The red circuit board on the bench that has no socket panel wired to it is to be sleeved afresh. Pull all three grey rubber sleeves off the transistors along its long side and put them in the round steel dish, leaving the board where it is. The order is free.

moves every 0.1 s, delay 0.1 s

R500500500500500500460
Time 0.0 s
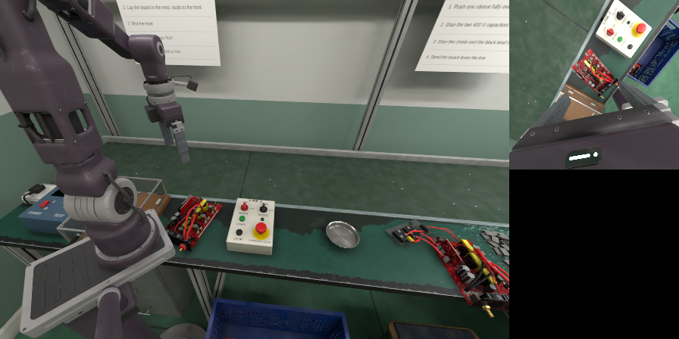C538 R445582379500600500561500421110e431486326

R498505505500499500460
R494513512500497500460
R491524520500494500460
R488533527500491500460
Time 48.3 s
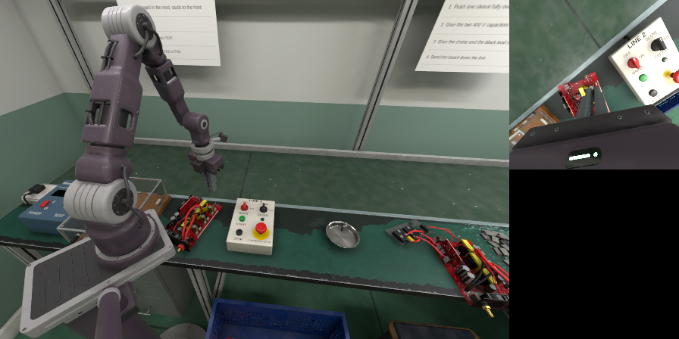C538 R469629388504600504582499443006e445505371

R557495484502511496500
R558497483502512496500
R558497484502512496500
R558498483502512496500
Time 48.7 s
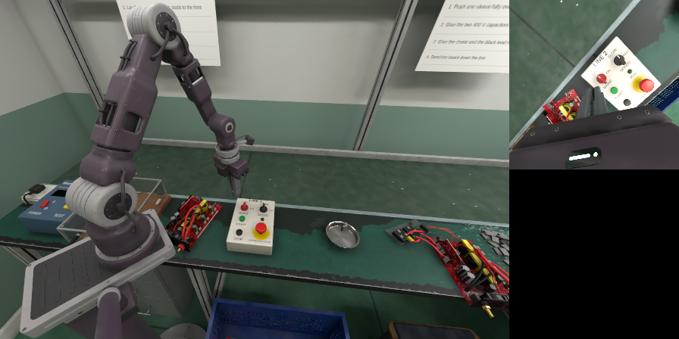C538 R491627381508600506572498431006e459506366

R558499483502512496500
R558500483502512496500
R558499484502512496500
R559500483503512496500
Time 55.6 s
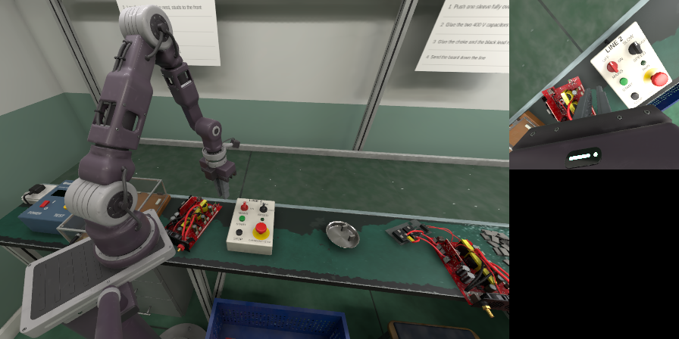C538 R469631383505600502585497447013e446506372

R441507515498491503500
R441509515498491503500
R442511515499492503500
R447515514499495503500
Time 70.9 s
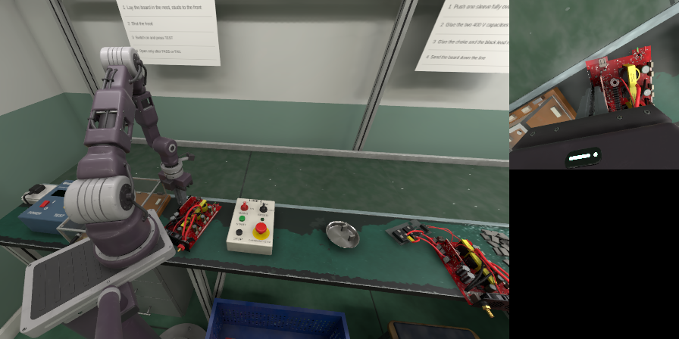C538 R431652394496600492592501460006e422525390

R500498498516500493500e492494495
R499498499494499502500
R502499502481499508500
R501498501499500500500
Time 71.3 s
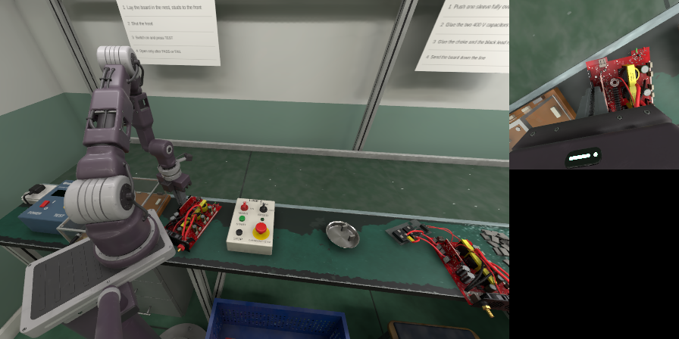C538 R431652393500600502592501460006e421524389

R500499499519500492500
R500498498509500496500
R501499500483499507500
R501498502485500506500
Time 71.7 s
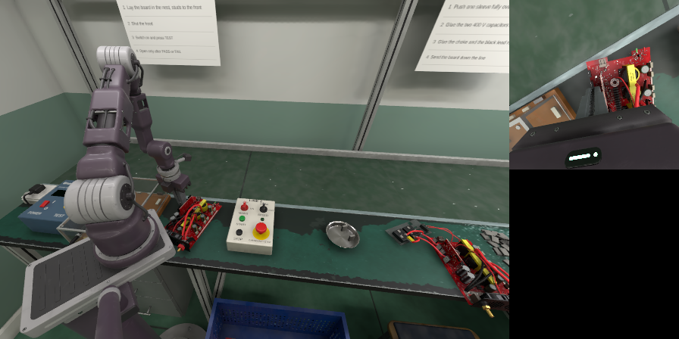C538 R431652393501600503592501460006e422524389

R500498501509500496500
R500498498519500492500
R501498499499500500500
R502499500480500508500
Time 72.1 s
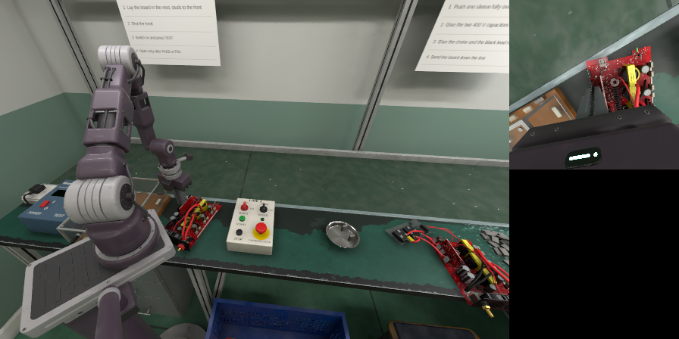C538 R431652394502600508592501460006e420524389

R501498502493500502500
R500499500517500493500
R500498499513499494500
R501498500488499505500
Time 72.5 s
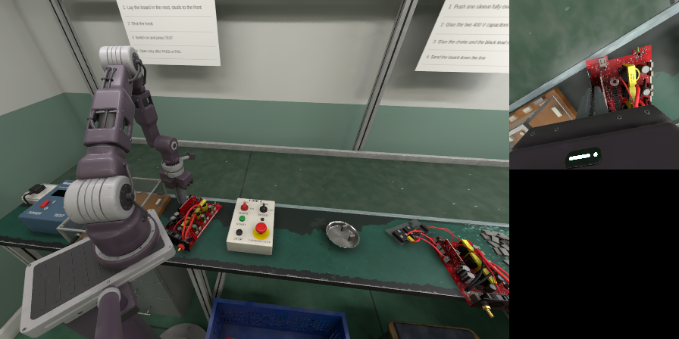C538 R431652393502600508592501460006e420524389

R502499502482500507500
R501498501504500499500
R500498498520500492500
R500497499505500497500
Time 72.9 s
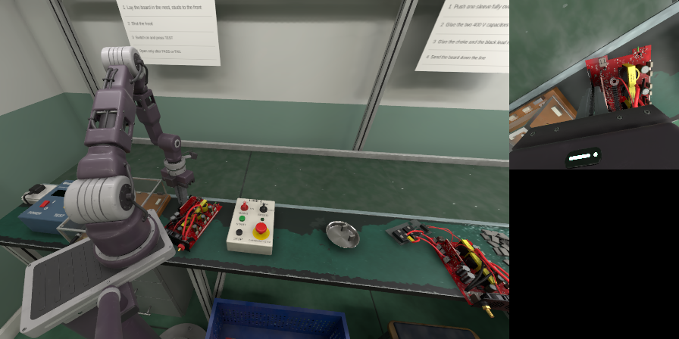C538 R431652394498600498592501460006e422524389

R501499501481499507500e509504504
R502499502483499507500
R503498501501500499500
R501498499510500495500
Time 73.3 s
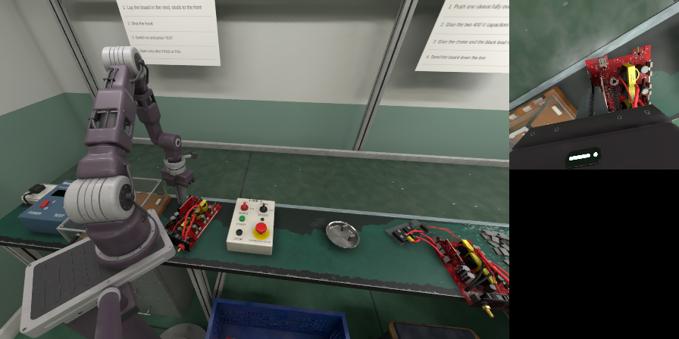C538 R431651394496600492592501460006e423524389

R501498499507500496500
hold
hold
R501499500498500501500
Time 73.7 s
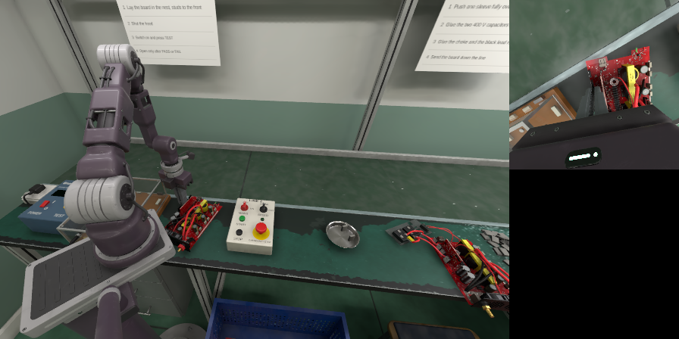C538 R431651393500600500592500460006e421523388

R501499501491500504500
R500499501488500505500
R499499501503499499500
R497499499522500491500
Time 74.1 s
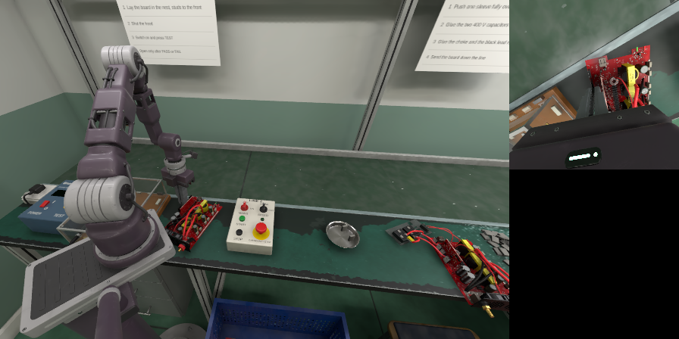C538 R431651394496599490591500460006e423524389

R499498498513500495500
R501498500486500505500
R502498502483500507500
R501498501507500497500
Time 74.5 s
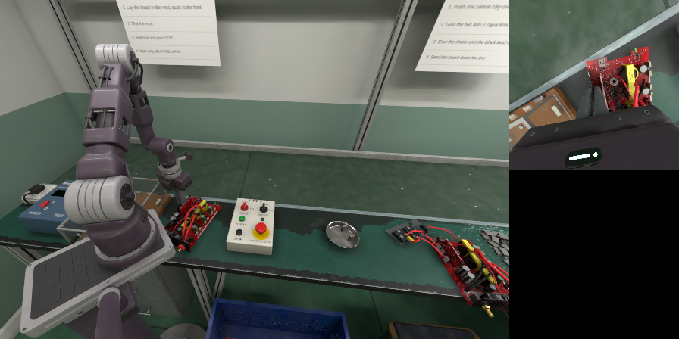C538 R431651393497600493592500460006e423524389

R499498499520500492500
R500498499502499499500
R501500501480499508500
R502498501484500506500
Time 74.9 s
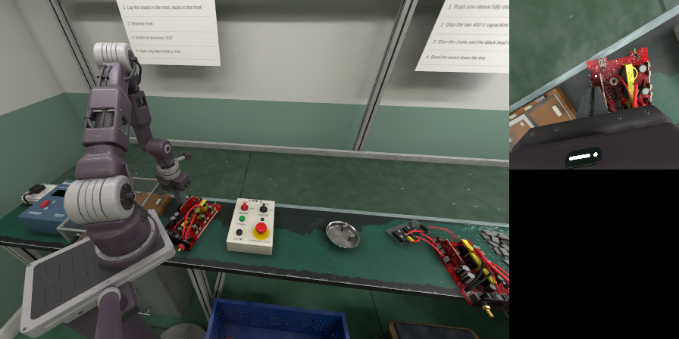C538 R431650394499600501592501460006e422523388

R502495500502500498500
R500496499510500495500
hold
R500500500502500499500
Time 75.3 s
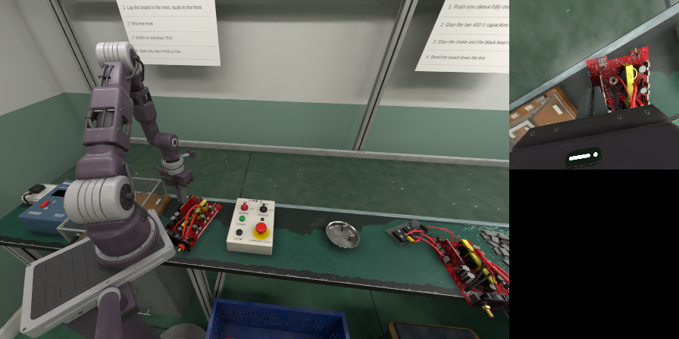C538 R431649394499600499592500460006e421522387

hold
hold
R500500500
R500496500
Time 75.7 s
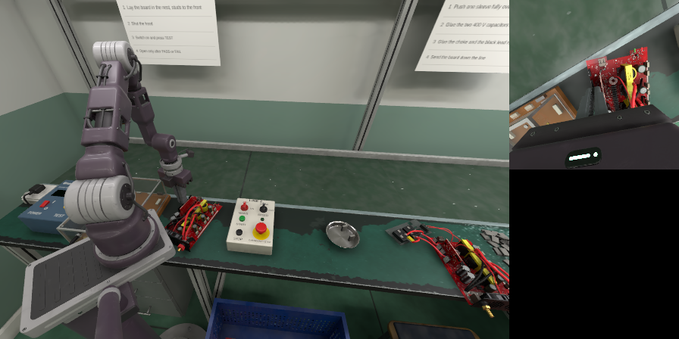C538 R431649394500600500592500460006e420522387

R501485500
R506474499
R517467495500502500500
R531466492500504500500
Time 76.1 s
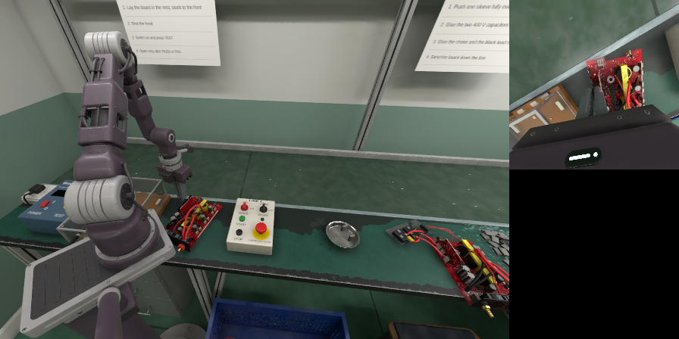C538 R434640393500600501591501460006e422514381

R543471489500507499500
R552478487500509499500
R556484486500510498500
R558489485500510498500
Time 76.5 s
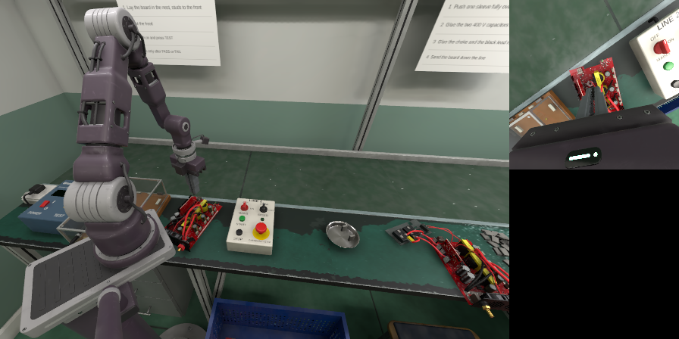C538 R452631388500600502587501450006e435506373

R560492485500511498500
R559494485501512498500
R560495485501512498500
R560496484501512498500
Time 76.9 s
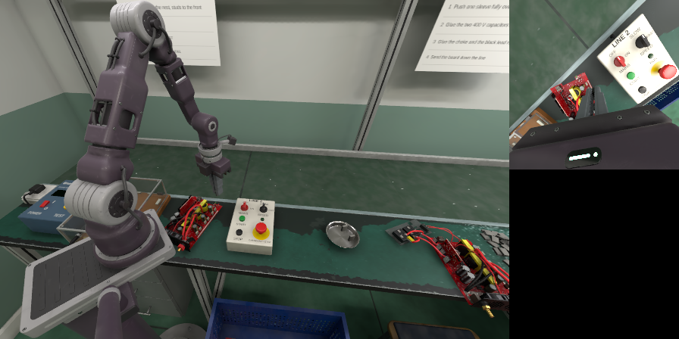C538 R475628382502600503578500437006e451505368

R560497485500513498500
R561498485501514497500
R561499484501514497500
R560500485501513497500
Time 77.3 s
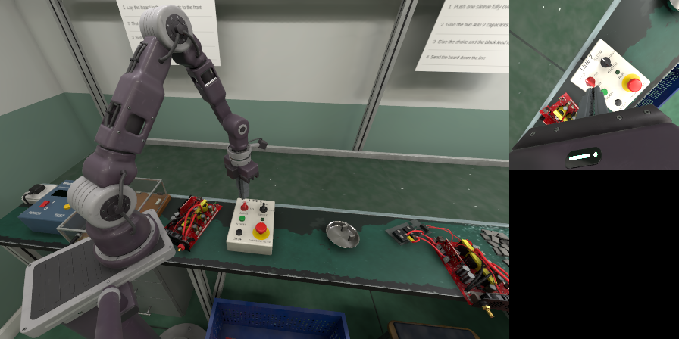C538 R499627376504600503566500425006e465507364

R560500485501513498500
R560501485501513498500
R560502485501513498500
R560502485501513497500
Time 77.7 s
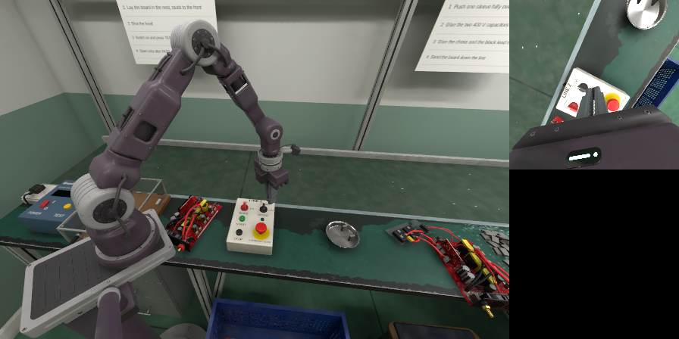C538 R522627371506600503551500414006e478513360

R560503485501512497500
R560504485501511498500
R560506485501511498500
R559507485501510498500
